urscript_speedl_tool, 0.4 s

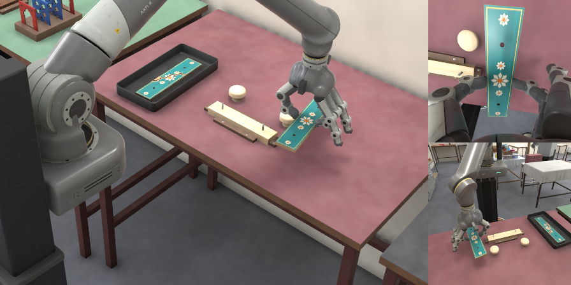R 271 1097 1453, 1 100 1, 85 0 -53, 46, tips 0 -36 158, 30 102 173, 0 34 160, -30 102 173. Base. Camera 1988, 2 63 78, 100 -3 0

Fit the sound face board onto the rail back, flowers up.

speedl(in_tool([0.007, -0.271, -0.005, -0.01, 0.00, -2.14]), a=5)
rq_move(202)
set_thumb([0.000, 0.005, 0.000])
set_index([0.000, -0.009, 0.005])
set_middle([0.000, -0.008, -0.003])
set_ring([0.000, -0.010, 0.005])
set_base([0.000, 0.000, 0.000])
